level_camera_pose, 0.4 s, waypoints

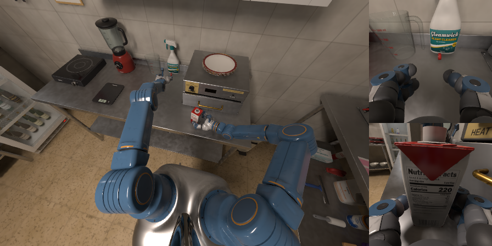R 88 686 453, -81 21 55, 56 0 83, 50, tips 0 -38 116, 15 34 117, -15 34 117. L -158 646 822, 3 40 91, 100 0 -4, 43, tips 0 33 116, 15 -32 117, -15 -32 117. Camera 729, 0 85 52, 100 0 0
R522672363419521555556500583050t500500500i500500500m500500500 L461661455503540591600500496043t500500500i500500500m500500500

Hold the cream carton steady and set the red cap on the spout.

R522672363419521555556500583035t500509498i499492498m499492498 L460661457504538593600500496043
